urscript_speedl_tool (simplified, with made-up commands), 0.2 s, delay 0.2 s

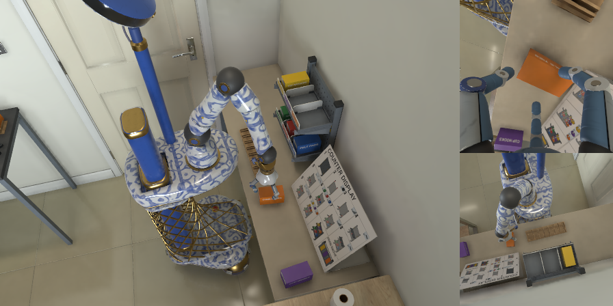R 60 1322 819, 1 100 0, 100 -1 6, 81, tips 0 -48 146, 42 24 146, -43 24 146. Base. Camera 2217, -6 79 61, 100 8 0

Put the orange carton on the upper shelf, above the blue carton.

speedl(in_tool([0.007, -0.004, 0.070, 0.00, 0.00, -0.03]), a=5)
rq_move(108)
set_thumb([0.000, 0.000, 0.000])
set_index([0.000, 0.000, 0.000])
set_middle([0.000, 0.000, 0.000])
set_base([0.000, 0.000, 0.00])
